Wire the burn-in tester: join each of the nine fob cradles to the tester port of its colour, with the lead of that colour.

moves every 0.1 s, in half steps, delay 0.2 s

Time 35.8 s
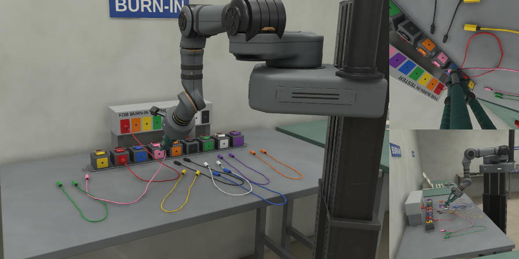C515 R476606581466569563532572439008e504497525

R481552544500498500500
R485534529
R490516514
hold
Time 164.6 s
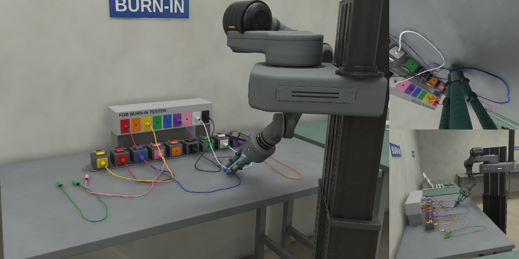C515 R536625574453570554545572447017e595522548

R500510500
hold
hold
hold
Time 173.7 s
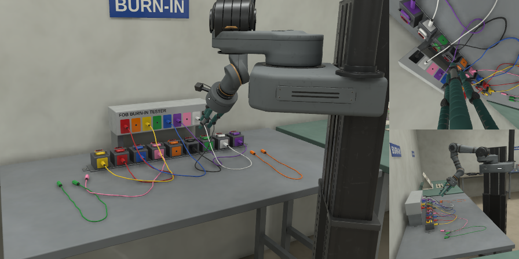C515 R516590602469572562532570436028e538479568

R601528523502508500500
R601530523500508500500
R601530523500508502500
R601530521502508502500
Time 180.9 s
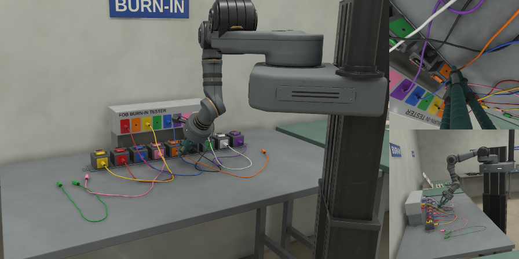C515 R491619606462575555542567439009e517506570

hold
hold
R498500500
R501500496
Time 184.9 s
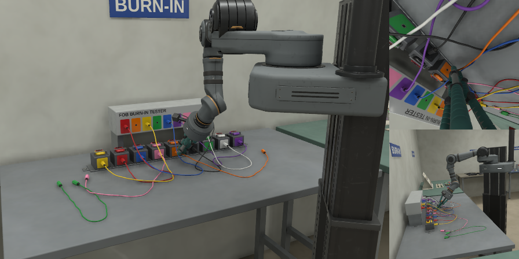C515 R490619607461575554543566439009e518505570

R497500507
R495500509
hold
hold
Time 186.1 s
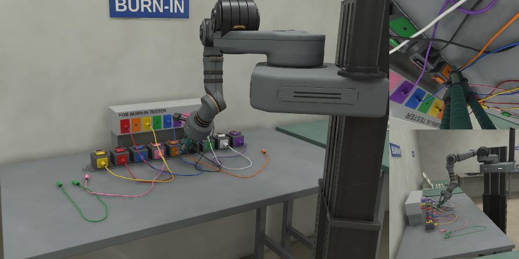C515 R491619608462577552544564437009e517504571

R486500515
R487500516
hold
R498502502500500500500
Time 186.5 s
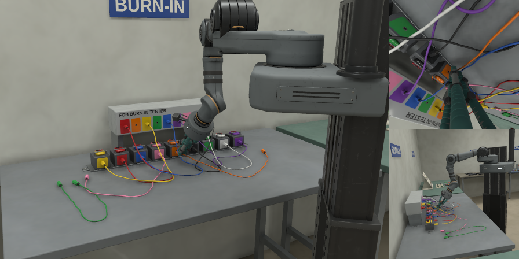C515 R491619608462576553544565438009e517505571

hold
hold
hold
hold
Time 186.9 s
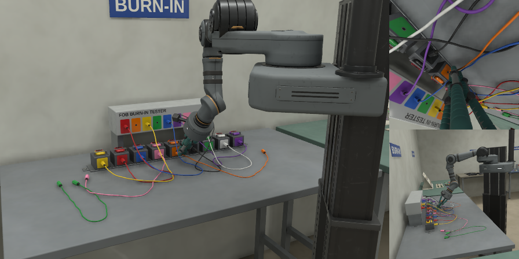C515 R490620608462576553544565437009e517505571

hold
R502500498502502500500
R505500491502506502500
R504500485505516503500
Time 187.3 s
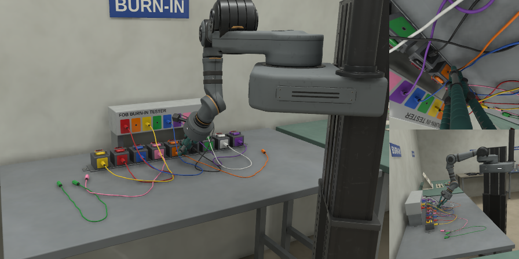C515 R490619608462576553544565438009e517505571

R501500484509526505500
R500498488511530504500
R499498492511528504500
R499500496507516503500
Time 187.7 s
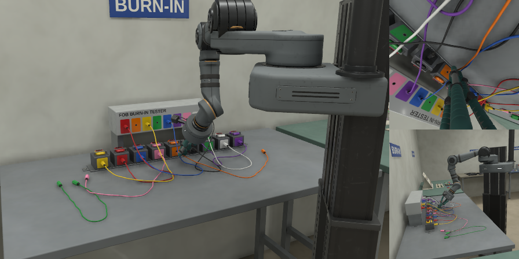C515 R491619605468572561533569435009e514507567

hold
hold
hold
hold
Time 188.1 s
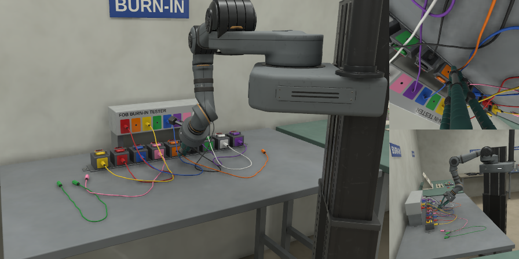C515 R491619605473569567525572436009e509510561

hold
hold
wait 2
R498500502
R497502507
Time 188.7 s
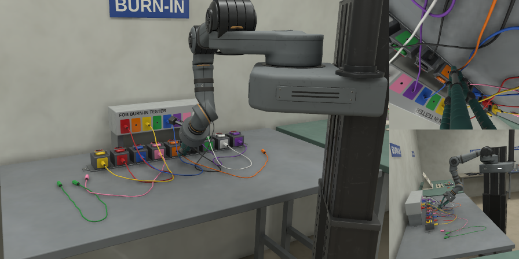C515 R491619605473569567526572435009e509510561

R494502511
R494500513
R494498513
R494498511502500500500
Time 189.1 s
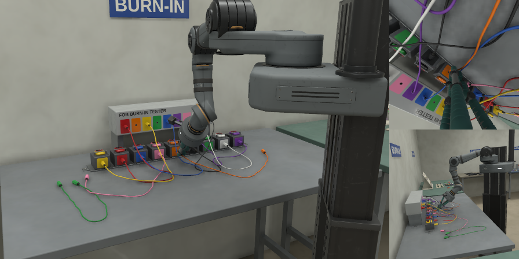C515 R490619606473569567526572436009e509510561

hold
hold
hold
hold
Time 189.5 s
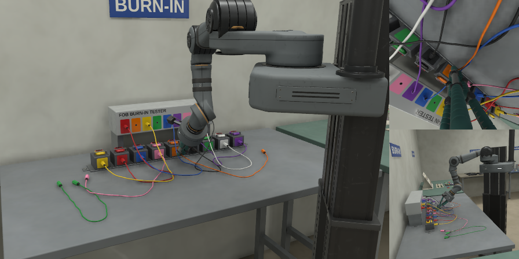C515 R490619607473569567526572435009e508510561

R500500500
R503500495
R503498493
R501496496
R498498500
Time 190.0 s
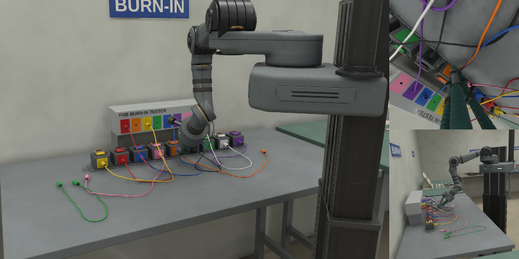C515 R490619607473569567526572436009e508510561

R496500503498500500500
R495500507
R495498509500500500500
R497498509
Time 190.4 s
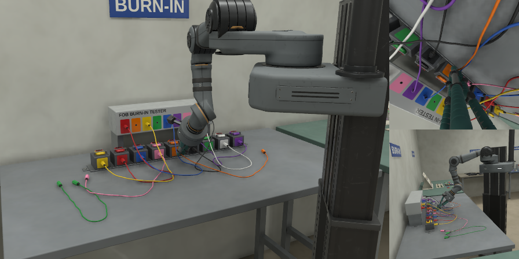C515 R489619607473569567525572435009e508509561

hold
hold
R497498507
R494498513504500501500
R490498522
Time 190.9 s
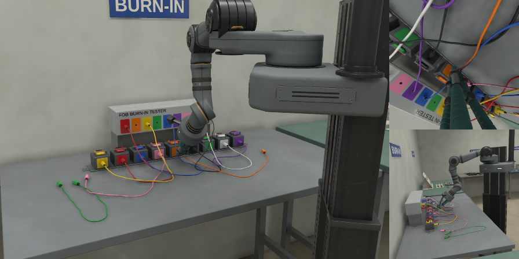C515 R489619607473570566526572435009e508509561

R487496529506498501500
R483492533
R484492535
R488494526507498503500
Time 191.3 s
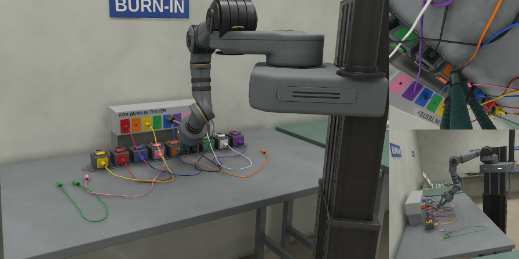C515 R489619608473570567526572435009e507509561

R493496515505498503500
R498498502502500502500
R500500500
hold
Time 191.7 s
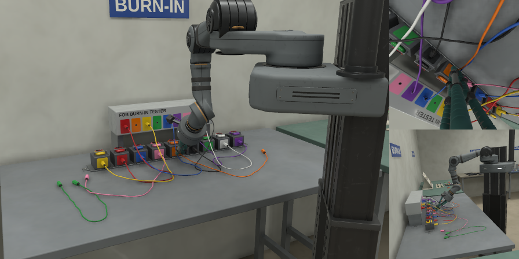C515 R488619609473570566526572435009e507509562

hold
hold
hold
hold
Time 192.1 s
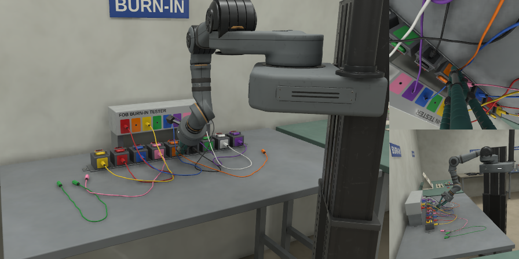C515 R488619609473569567526572436009e507510562

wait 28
R500498500500500500520
R502498498
R502496498
R503496493
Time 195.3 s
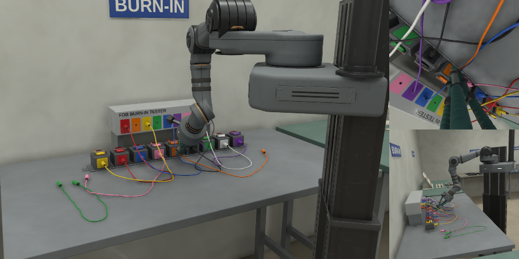C515 R488619609473569567526572436009e507509562

R507484485
R513470471
R529456454500502500500
R543448442
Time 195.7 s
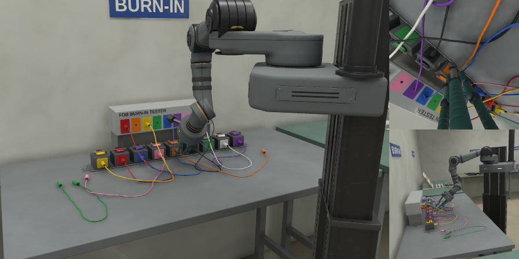C515 R489618608473569567526572436029e508508561

R561454451500502500500
R576470469500504500500
R590484495
R602494515500504500500
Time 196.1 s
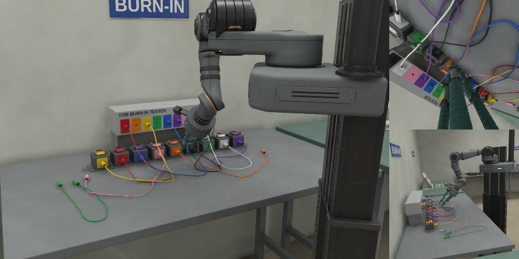C515 R498607597474569567525572435029e515499560

R606500528500504500500
R605502531500504502500
R603504533500504500500
R603504533500504500500
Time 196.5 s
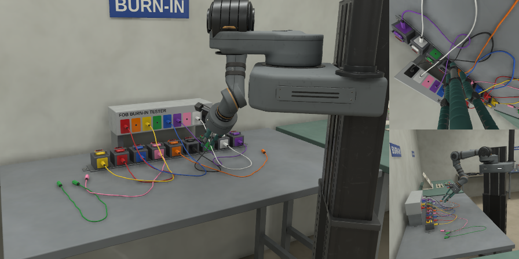C515 R515605597476569568524572435029e540498565

R601502533500504500500
R603502533500504500500e599496507
R603502531498504500500
R603502533498504500500
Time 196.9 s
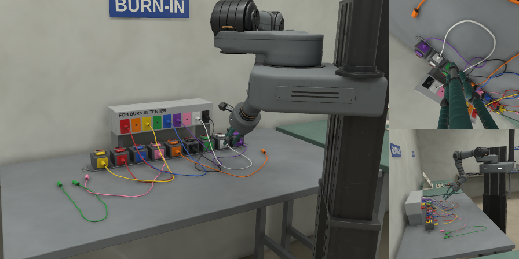C515 R540606605478569569521572434029e564498567

R603502533500504500500
R601504531500504500500
R599508532500504500500
R595514532500504500500
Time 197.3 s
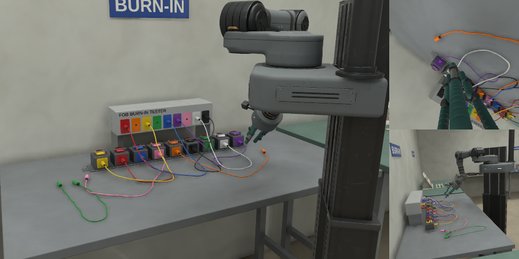C515 R560606611479570569520572433029e582497567

R578530531500504500500
R557548527
R530552519
R510544510
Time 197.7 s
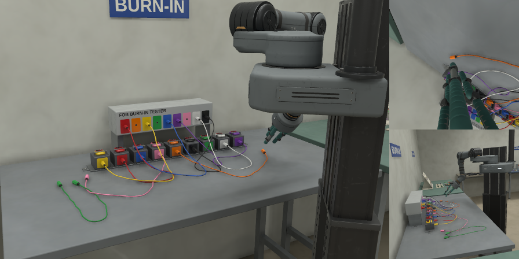C515 R582610618481570569518572433029e595500567

R501524504
hold
R500500500
hold
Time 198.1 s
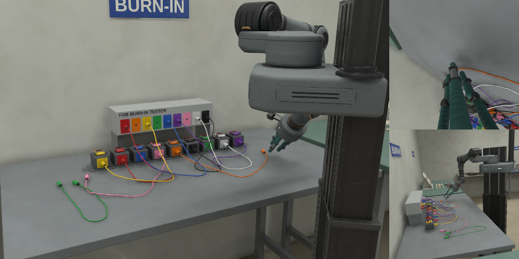C515 R586619621481569569517572433029e597509568

R498502500500502500496
R488504510500512500500
R475506519500520500491
R466512524500522498500
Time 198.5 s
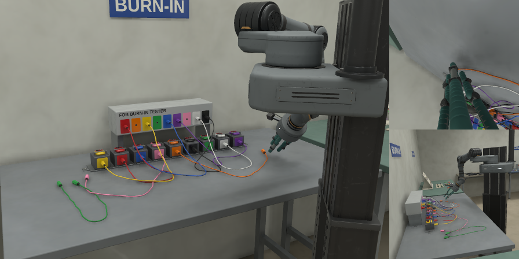C515 R587619621482569570517572433029e597509568

R466516528500518498497
R476518528500510500500
R488518524500504500500
R494516515
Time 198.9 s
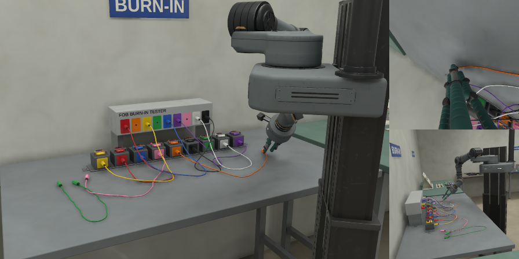C515 R580622626492570571508572431017e584512571

R497512507
R500510500
R500508500500500500483
R500510500
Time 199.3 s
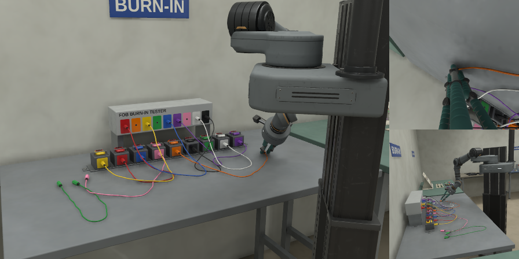C515 R579625630493570571507572431017e580515573

R500512500
hold
hold
hold
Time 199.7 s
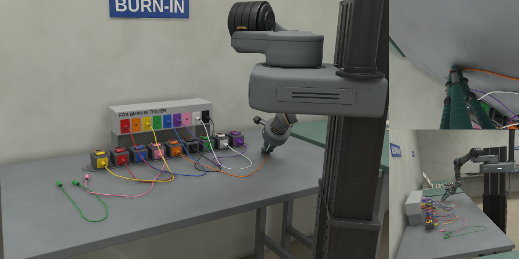C515 R579625630494569572507572431010e580516573

hold
hold
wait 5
R485490494
R474470488
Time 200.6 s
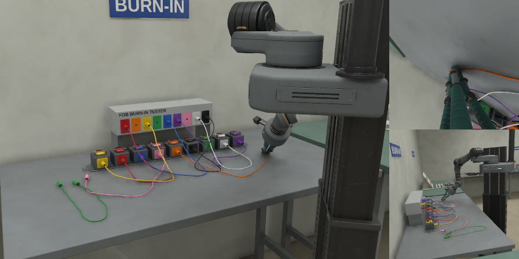C515 R579626630494569572507572431009e580516573

R463440484500498500500
R454422478500496500500
R443418473500494500500
R432424473500492500500
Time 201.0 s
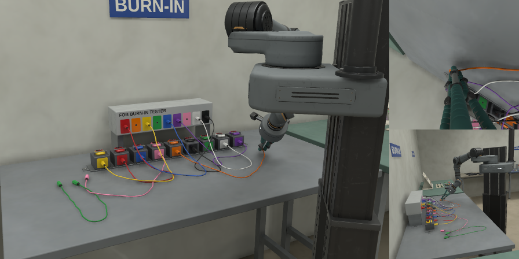C515 R574619628493570571507572431009e578509573

R422440471500492500500
R411454468502492500500
R403468468502492500500
R401478466500492500500
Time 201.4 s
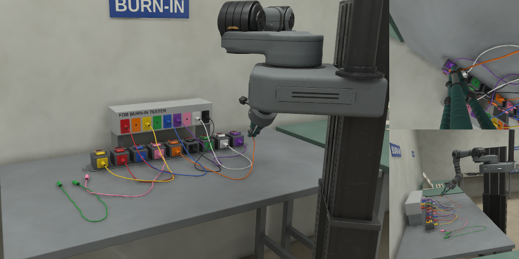C515 R563605622491570571510571431009e568493572

R399486467500490502500
R397488467500490502500
R399486469500490500500
R399486469500490500500
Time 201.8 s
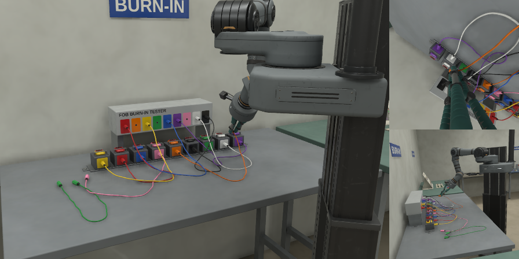C515 R539598614486570570514572432009e552488570

R397488467500490500500
R399486469500490500500
R399486467500490500500
R399488467500492500500
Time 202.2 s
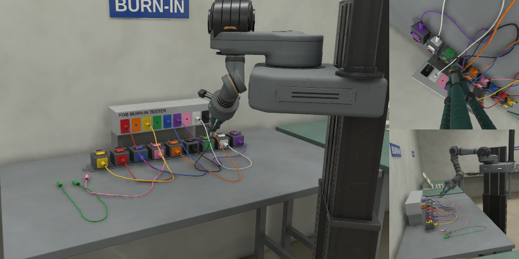C515 R517595608480570569519572433009e533486566

R399486469500492500500
R399486469500490500500
R399486469500490500500
R399486469502492500500
